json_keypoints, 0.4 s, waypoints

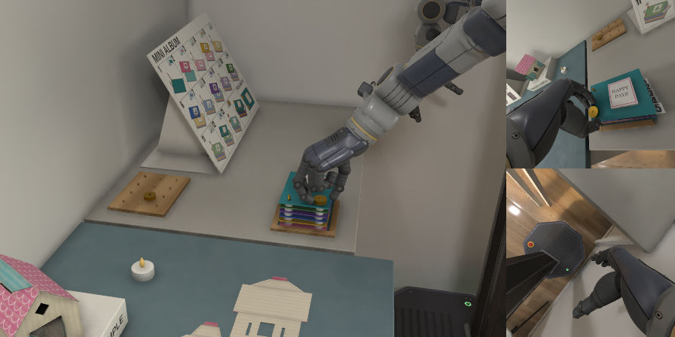R 102 -169 878, -65 4 -76, 76 7 -64, 96, tips 15 -12 123, 21 106 124, 4 106 125, -13 107 122, -28 104 102. L 340 335 874, 2 0 -100, -95 -30 -2, 30, tips 15 -25 124, 24 -70 125, 6 -69 125, -10 -40 66, -21 -39 60. Base. Camera 273 1249 1401, 19 -87 -46, -98 -21 0
{"right": {"points": [180.1, -173.7, 969.8, 58.3, -172.8, 915.7, 146.7, -164.3, 841.1], "thumb": [14.9, -12.0, 123.1], "index": [21.1, 105.7, 124.2], "middle": [3.9, 106.3, 125.3], "ring": [-12.5, 106.7, 121.6], "little": [-28.2, 104.4, 102.2]}, "left": {"points": [337.6, 334.9, 994.4, 316.7, 327.7, 873.9, 364.0, 342.4, 875.0], "thumb": [15.4, -24.7, 124.0], "index": [23.5, -69.6, 125.0], "middle": [5.8, -69.0, 124.6], "ring": [-10.2, -39.8, 65.5], "little": [-21.5, -38.7, 59.6]}, "base": [0.0, 0.0, 0.000]}

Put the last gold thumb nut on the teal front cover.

{"right": {"points": [179.8, -173.6, 969.7, 58.1, -172.7, 915.6, 146.5, -164.2, 841.0]}, "left": {"points": [338.1, 334.6, 993.8, 317.8, 324.4, 873.5, 361.2, 347.7, 874.2], "thumb": [15.2, -24.6, 124.0], "index": [23.6, -70.0, 125.2], "middle": [5.8, -69.1, 124.6], "ring": [-10.3, -39.9, 65.6], "little": [-21.0, -38.8, 59.3]}}
